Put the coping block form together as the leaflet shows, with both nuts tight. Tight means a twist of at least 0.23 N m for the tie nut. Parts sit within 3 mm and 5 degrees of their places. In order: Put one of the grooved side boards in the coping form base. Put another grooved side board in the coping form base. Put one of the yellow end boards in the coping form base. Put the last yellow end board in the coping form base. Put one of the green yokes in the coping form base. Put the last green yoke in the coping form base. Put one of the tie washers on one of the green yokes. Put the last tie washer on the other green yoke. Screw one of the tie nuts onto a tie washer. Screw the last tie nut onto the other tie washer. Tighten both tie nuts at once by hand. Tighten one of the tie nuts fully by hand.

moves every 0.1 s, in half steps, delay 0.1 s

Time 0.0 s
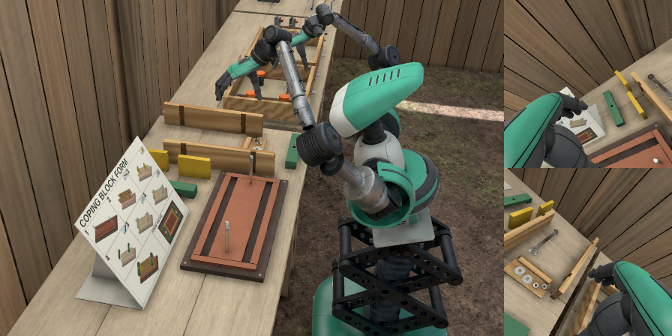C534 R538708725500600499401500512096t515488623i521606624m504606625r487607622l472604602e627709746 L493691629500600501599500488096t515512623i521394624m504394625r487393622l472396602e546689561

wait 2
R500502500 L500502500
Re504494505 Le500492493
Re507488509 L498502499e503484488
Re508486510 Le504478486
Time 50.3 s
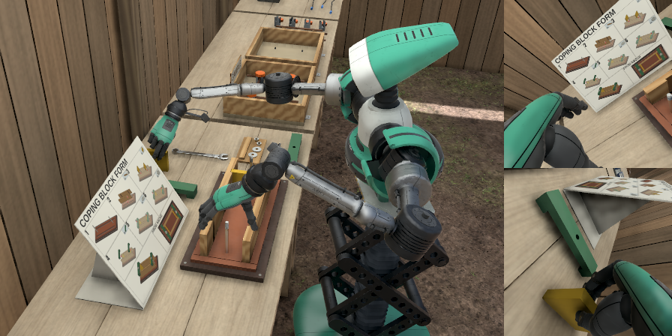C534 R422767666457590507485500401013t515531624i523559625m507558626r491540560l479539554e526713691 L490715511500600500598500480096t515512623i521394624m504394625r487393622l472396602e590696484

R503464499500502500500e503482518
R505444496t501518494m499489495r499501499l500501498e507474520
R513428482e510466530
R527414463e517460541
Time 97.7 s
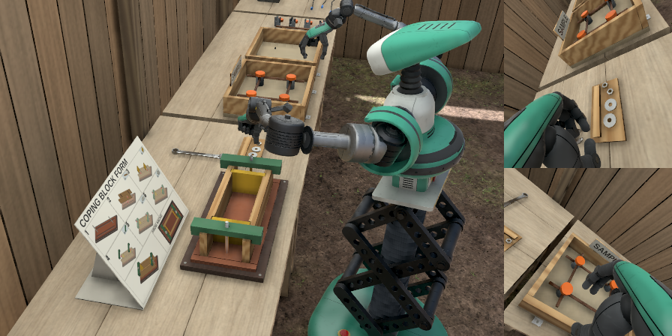C534 R563715769500600500403500523051t514514625i524579626m506580626r490540566l478539560e666694753 L506756673499600502521502402002t518467607i518443608m506457574r490460565l478461559e525689567

Li501505500
L499500502500500500500t500497500
Lt500499500i499498500
Lt500506500i498489500
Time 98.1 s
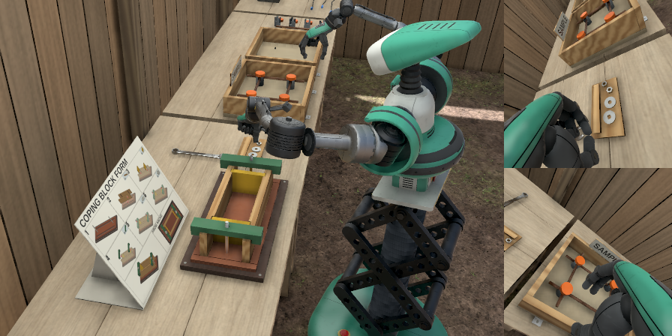C534 R563715769501600500403501523051t514514625i524579626m506580626r490540566l478539560e666694753 L506756673500600501521501402000t518464607i519448608m506457574r490460566l478461559e525689567

Lt500512501i498483500
Lt499516500i498481500
Lt498513501i498485500
Lt499509501
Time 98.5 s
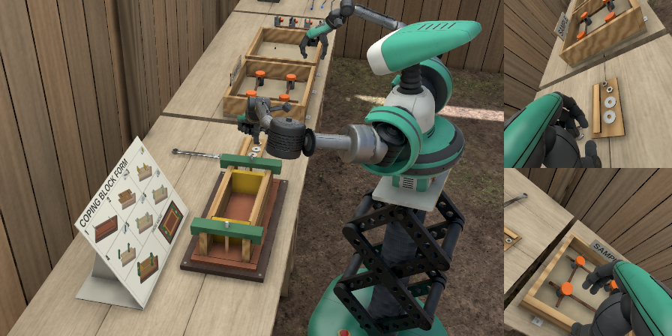C534 R563715769500600500403500523051t514514625i524579626m506580626r490540566l478539560e666694753 L506756673500600502521502402014t517474607i517432608m506456574r490460566l478461559e525689567

Lt499504499
hold
hold
L503484499
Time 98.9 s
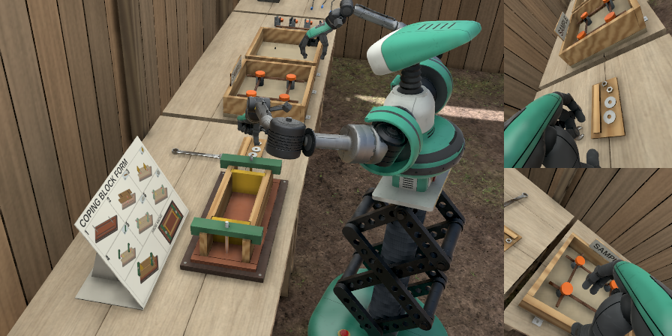C534 R563715769500600500403500523051t514514625i524579626m506580626r490540566l478539560e666694753 L506756673500600501521502402027t516482606i516424608m506456574r490460566l478461559e525689567

L502466501
L503474523500498500500
L504502551500494500500
L506538576500490500500e488498579
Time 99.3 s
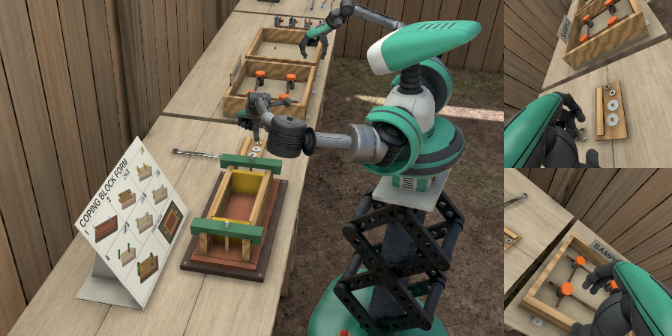C534 R563715769500600500403500523051t514514625i524579626m506580626r490540566l478539560e665694753 L507752674500600502522502402027t516482606i516424608m506457574r490460566l478461559e525687568

L506568587500488500500
L506576583501490503500
L507572570501492503500
L506554552502492501500
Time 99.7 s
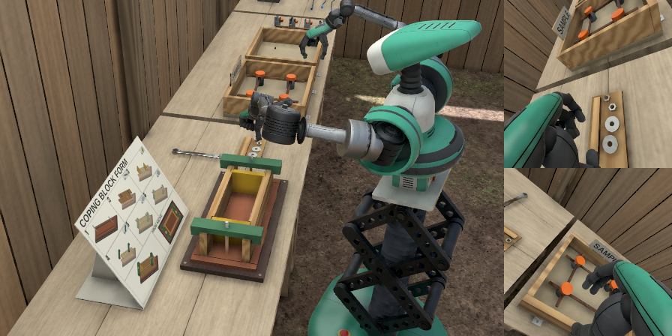C534 R563715769501600500403501523051t514514625i524579626m506580626r490540566l478539560e666694753 L508765693500600501529501404027t516482606i516424608m506456574r490460566l478461559e522692591

L503538537
L502522520
hold
hold
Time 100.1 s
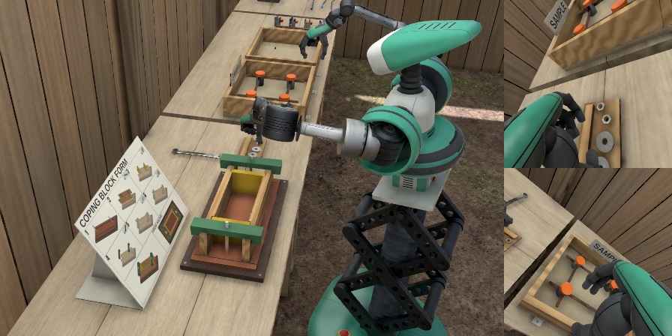C534 R563715769501600500403501523051t514514625i524579626m506580626r490540566l478539560e666694753 L509772700500600501532501405027t516482606i516424608m506457574r490460566l478461559e523695597

hold
hold
L498516499e501500503
L497534501
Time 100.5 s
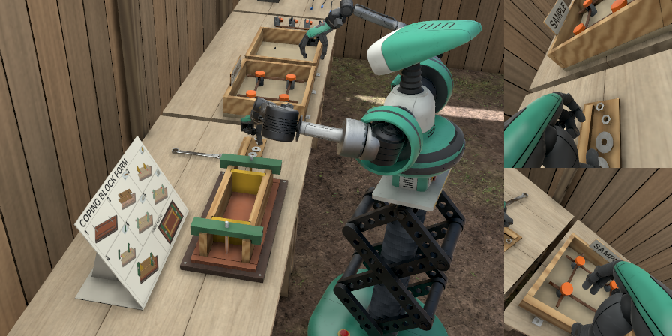C534 R563715769500600500403500523051t514514625i524579626m506580626r490540566l478539560e666694753 L509773700500600501532502405027t516482606i516424608m506457574r490460566l478461559e523695597

L499544502
L498546499
L501540498
L500526500
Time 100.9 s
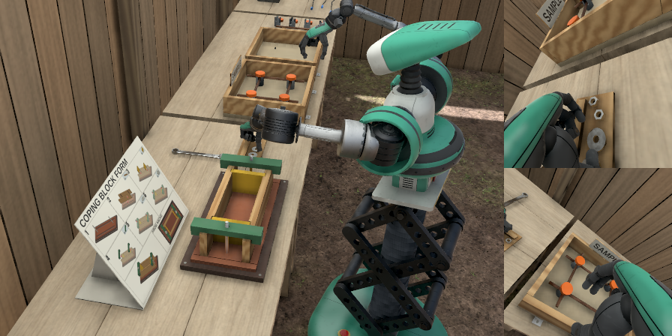C534 R563715769500600500403500523051t514514625i524579626m506580626r490540566l478539560e666694753 L509781700500600501532501405027t516482606i516424608m506457574r490460566l478461559e523699599

L500512500
hold
hold
hold
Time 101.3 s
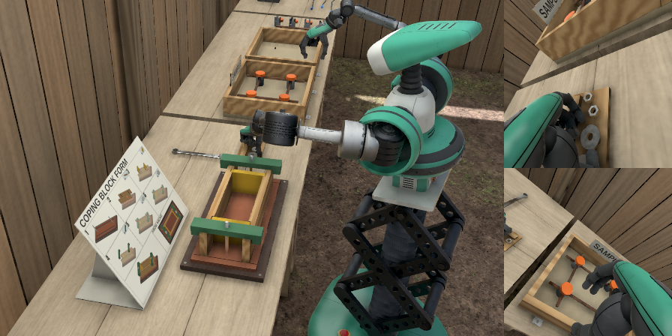C534 R563715769500600500403500523051t514514625i524579626m506580626r490540566l478539560e666694753 L509784700499600502532502405027t516482606i516424608m506457574r490460566l478461559e523701600

L501504498498510499500
L501504498498518499500e500500500
L501502498500514500500
Li500500499
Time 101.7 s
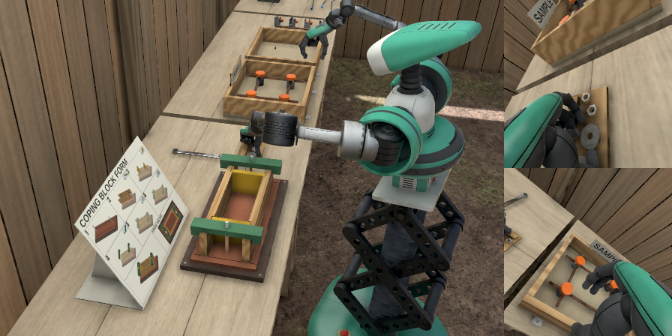C534 R563715769501600500403501523051t514514625i524579626m506580626r490540566l478539560e665694753 L509785700499600502524502403027t516482606i516424608m506457574r490460566l478461559e523701599

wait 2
Lt501498501i500502501
Lt501496500i500504501
hold
Li501505500
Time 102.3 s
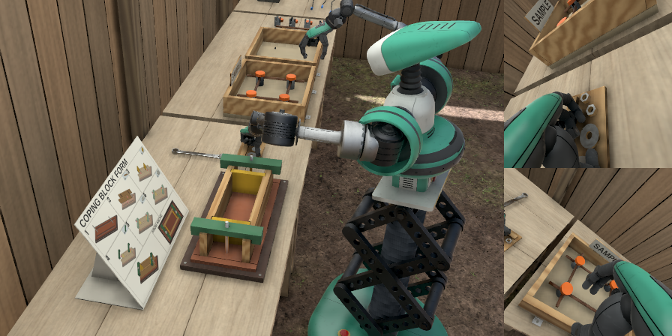C534 R563715769500600500403500523051t514514625i524579626m506580626r490540566l478539560e665694753 L509785700499600502523502403023t516480606i516426607m506457574r490460566l478461559e522701599

Lt501498500i501505500
hold
Li500505500
Lt500497500i500504500
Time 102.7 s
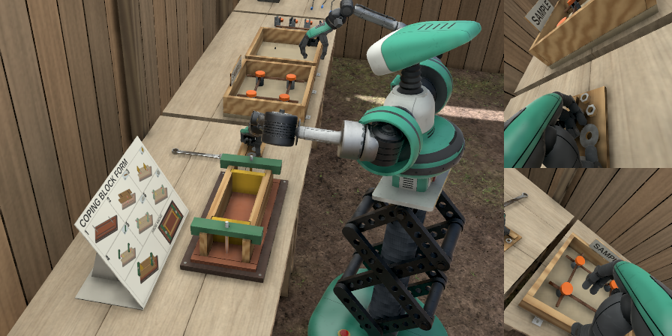C534 R563715769500600500403500523051t514514625i524579626m506580626r490540566l478539560e665694753 L509785700499600502523502403018t517477606i517431607m506457574r490460566l478461559e522701599

Li500504500
Lt500500501i500501500
Lt500498499i500503499m500500498r500500499l501500499
Lt500497499m500500497r500500497l501500497
Lt501496499i501505499m500500497
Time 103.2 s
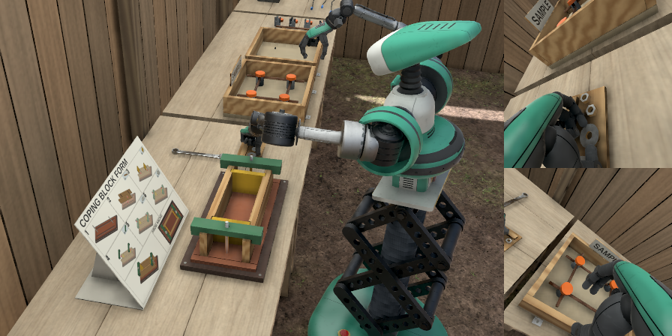C534 R563715769500600500403500523051t514514625i524579626m506580626r490540566l478539560e665694753 L509785700499600502523502403016t517476606i517433608m506456573r490460565l479461558e522701599

Lm500500497r500500497
Lt500497499m500500497r500500497l500500498
hold
Lm500500497r500500497l500499498
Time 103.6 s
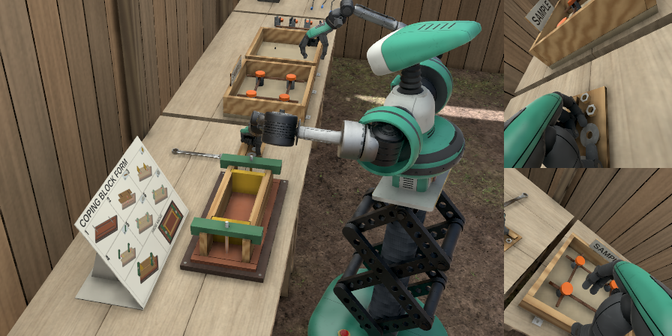C534 R563715769500600500403500523051t514514625i524579626m506580626r490540566l478539560e665694753 L509785700499600502523502403015t517475607i517433608m506456569r490460561l479461555e522701599

hold
Lm500500497r500499498l500499498
hold
L500494500
L499482497i501505498m500499499r499499499l500499499
L499468495
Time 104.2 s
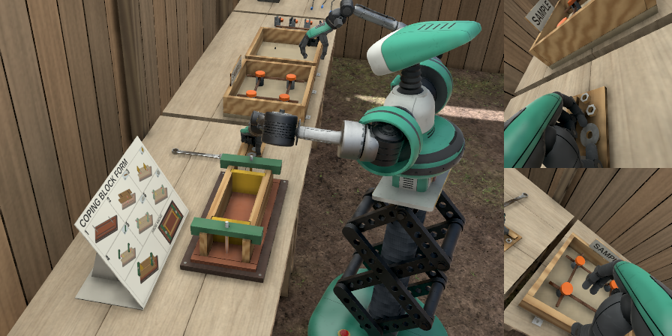C534 R563715769500600500403500523051t514514625i524579626m506580626r490540566l478539560e665694753 L509784700500600502523502403015t517475607i517433608m506456566r491459559l479460553e522700599

L499456486
L498444464498502499500
L496434441498504499500t500497499i500504499r500499499e498462438
L494428421498506499500e501464417
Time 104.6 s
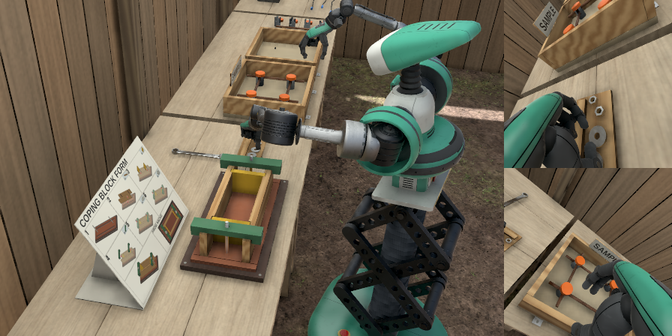C534 R563715769500600500403500523051t514514625i524579626m506580626r490540566l478539560e665694753 L509774695499600502522502403011t517473605i518438606m506455565r490458558l478459552e522694589

L493424407498508499500t501497501i500503502m500501510r500502508l501502507e508468397
L491424399498508499500t500496501i500503502e514478394
L492430404499508497500t500496501i500503501e519490402
L496456441t500496500i501505500e514494441
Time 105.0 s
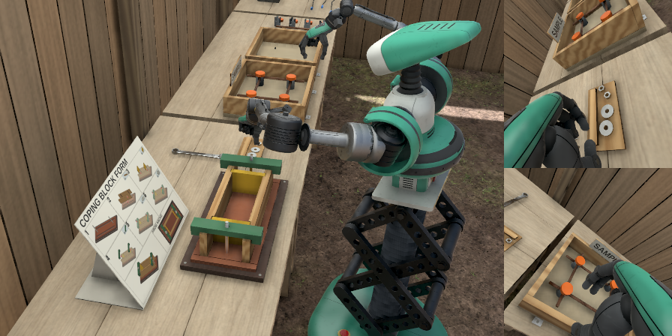C534 R563715769501600500403501523051t514514625i524579626m506580626r490540566l478539560e665694753 L507760678499600502518502402006t518469606i518441608m506457572r490460564l479461557e523689573

L498486480498502499500t500496500i501505500
Li500505500
Lt500497500i500504500
Lt500497500
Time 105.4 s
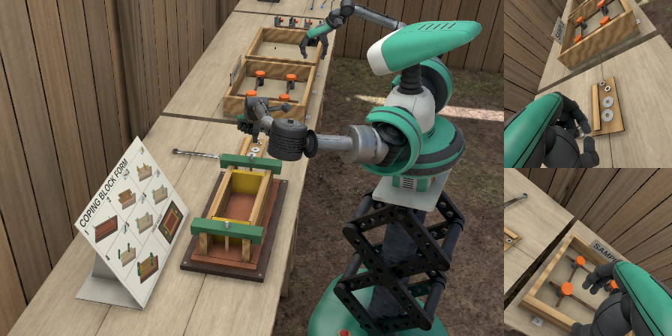C534 R563715769500600500403501523051t514514625i524579626m506580626r490540566l478539560e666694753 L506754670499600501516501401000t517464606i519447608m506457575r490460566l479461559e525688565

L501498498t500497500
L501502503t500503500i499492500
L501512517502498501500t500510500i498486500
L503524534502494501500t500515501i498482500
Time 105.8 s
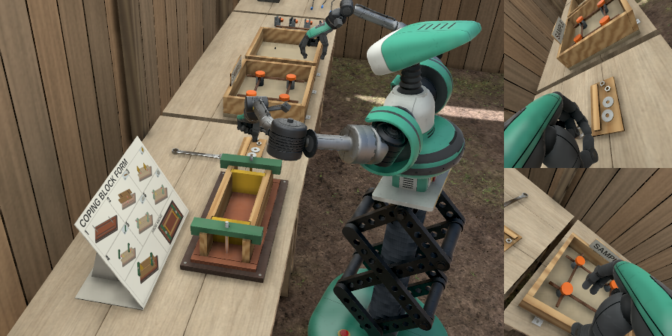C534 R563715769500600500403500523051t514514625i524579626m506580626r490540566l478539560e665694753 L506755671499600501516501401000t517464606i519445608m506456575r490460566l479461559e525688566

L506536552502492501500t499514501i498484500
L506544564502490501500t499510501
L507554577504488500500t499505499e489508580
L506556579506488501500
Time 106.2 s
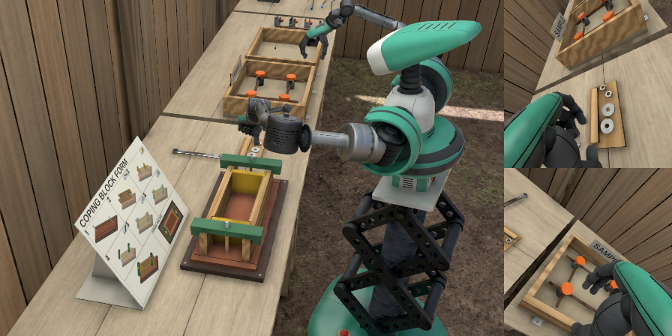C534 R563715769501600500403500523051t514514625i524579626m506580626r490540566l478539560e665694753 L507762681499600502521502402022t517478607i517427608m506456575r490460566l479461559e523690576

L508550572505488503500
L505538557503490502500
L503528542503494502500
L501516526503496502500
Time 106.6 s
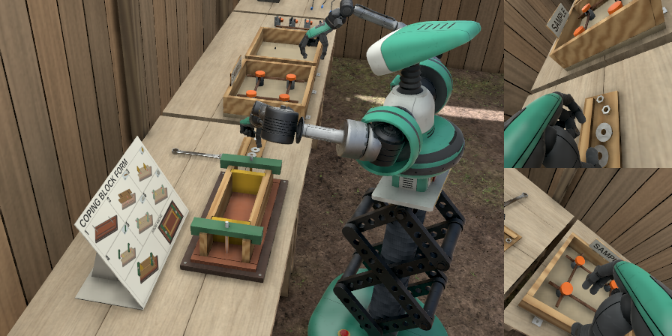C534 R563715769501600500403501523051t514514625i524579626m506580626r490540566l478539560e665694753 L509772696499600504529504404024t516480606i516426608m506456575r490460566l479461559e522693592

L500506512
hold
L501500498
hold
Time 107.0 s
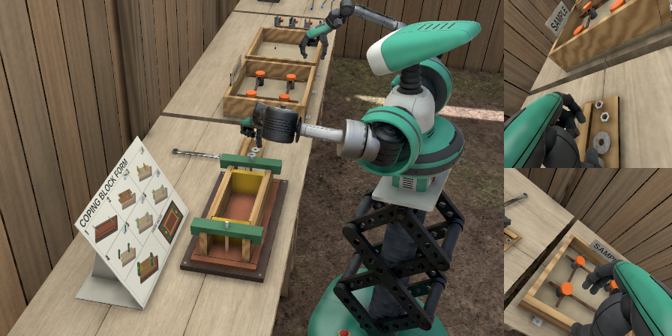C534 R563715769500600500403500523051t514514625i524579626m506580626r490540566l478539560e665694753 L509775699498600506531506405024t516480606i516426608m506456575r490460566l479461559e522695595

L500506500
L500520500
L500532500
L500534500
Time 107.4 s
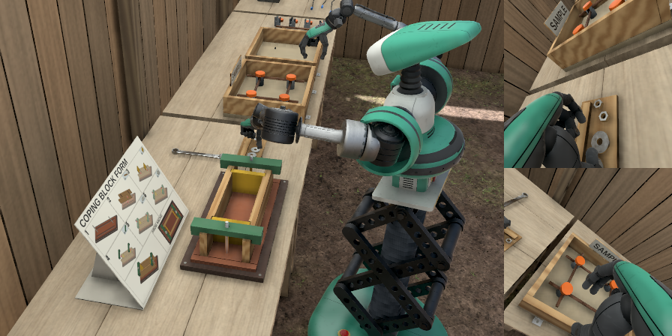C534 R563715769500600500403500523051t514514625i524579626m506580626r490540566l478539560e665694753 L509777699498600506531506405024t516480606i516426608m506456575r490460566l479461559e522696596

L500532500
L500524500e501508510
L498516499
L496508500
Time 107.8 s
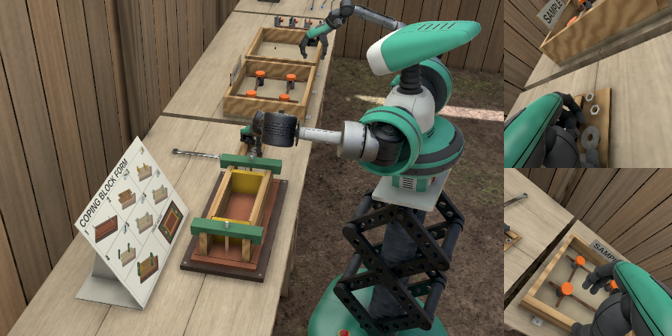C534 R563715769500600500403500523051t514514625i524579626m506580626r490540566l478539560e665694753 L509784699498600506531506405024t516480606i516426608m506456575r490460566l479461559e522700597

L497504498
L497502498
hold
Lt500500501
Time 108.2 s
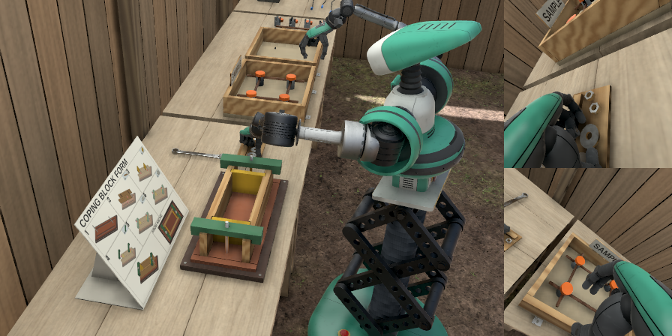C534 R563715769500600500403500523051t514514625i524579626m506580626r490540566l478539560e666694753 L508784699498600506531506405024t517480606i516426608m506456575r490460566l479461559e522700598

hold
Lt500497501i501505500
Lt500496500
Li501505500
Li500505500
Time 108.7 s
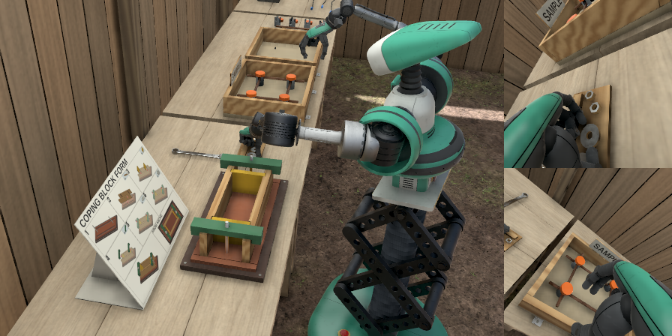C534 R563715769500600500403500523051t514514625i524579626m506580626r490540566l478539560e665694753 L508784699498600506531506405021t517479606i517429608m506456575r490460566l479461559e522700597

Lt500497501i500505500
Lt500497501i500505500
Lt500501500i500501499m500500499
Lt500498499i501503498m500500497r500499498l500500499
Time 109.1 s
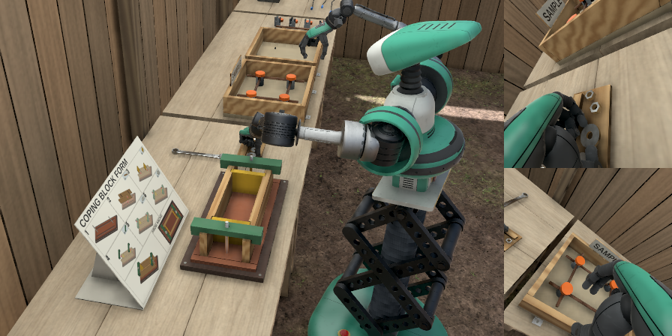C534 R563715769500600500403500523051t514514625i524579626m506580626r490540566l478539560e665694753 L508784699498600506531506405017t517477607i517434608m506456575r490460566l479461559e522700597

Lr500500497l500500497
Lt501496499i501504498m500500497
Lt500497499m500500497r500500497
Lm500500497r500500497l501499498
Lm500500497l501499498
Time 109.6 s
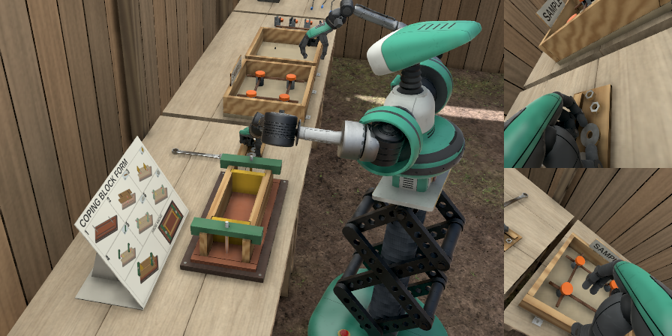C534 R563715769500600500403500523051t514514625i524579626m506580626r490540566l478539560e665694753 L508784699498600506531506405016t517475606i517433608m506456571r490460563l479461557e522700597

Lm500500497r500500497l501499498
Lm500500497l500500498
hold
Lm500499498r500499498l500499498
hold
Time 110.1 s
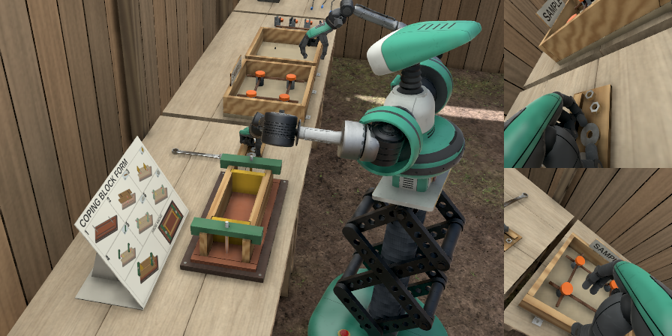C534 R563715769500600500403500523051t514514625i524579626m506580626r490540566l478539560e665694753 L508784699498600506531506405016t517475606i517433608m506456566r490460559l478460553e522700597

hold
L500504500498500499500i500505499m500500499r500498499
L500506500497500498500r500499500
Lt499499499m500500501l500500501
Lr500500501
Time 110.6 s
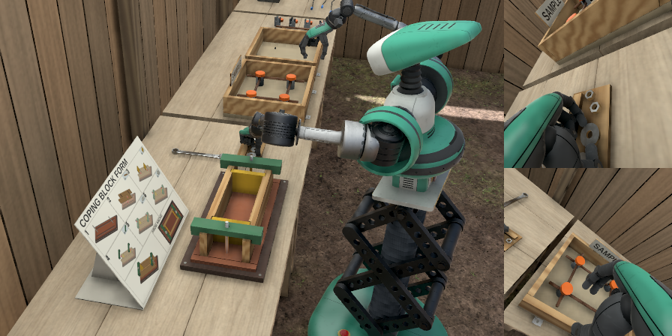C534 R563715769500600500403500523051t514514625i524579626m506580626r490540566l478539560e665694753 L508785699499600505531505405016t517475606i517433608m506455565r490458557l478459552e522700598

Li501504499r500500501l500501501
Lm500501501r500500502l501501501
Lm500501501
L501502498
L501498498m500500501l500500501
L500496500
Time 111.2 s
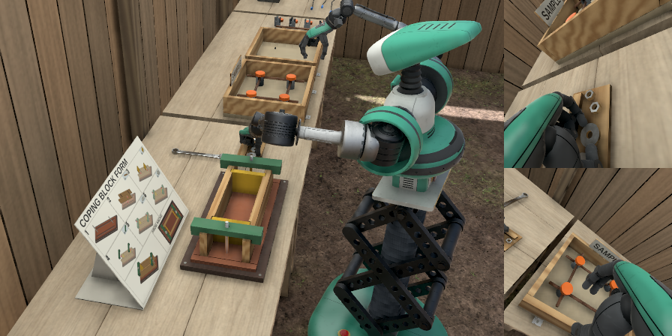C534 R563715769500600500403500523051t514514625i524579626m506580626r490540566l478539560e665694753 L508785699499600504531504405016t517476606i517433608m506456567r490458560l479460554e522700598

L500494500m500500501
L500490500
L500488500
L500488500
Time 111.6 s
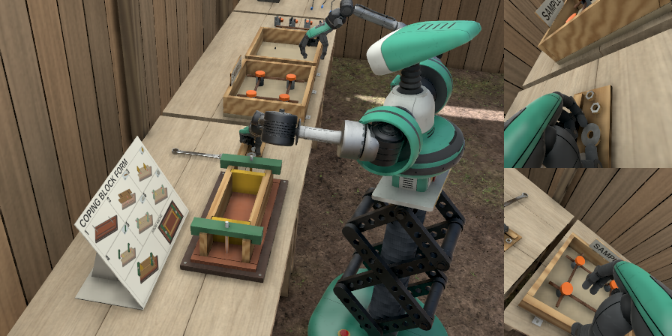C534 R563715769500600500403500523051t514514625i524579626m506580626r490540566l478539560e665694753 L508783699499600504531504405016t517475606i518433608m506456568r490458560l478460554e522699598

L500490500
hold
hold
hold
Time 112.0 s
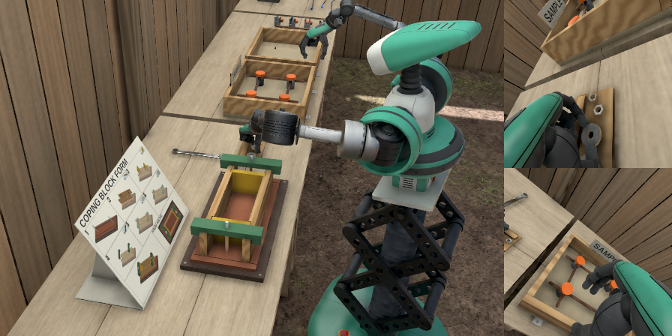C534 R563715769500600500403500523051t514514625i524579626m506580626r490540566l478539560e665694753 L508782699499600504531504405016t517475606i518433608m506456568r490458560l478460554e522698597

L501484494
L501466487498502499500
L499450471498504499500
L497442451498506499500e499466443
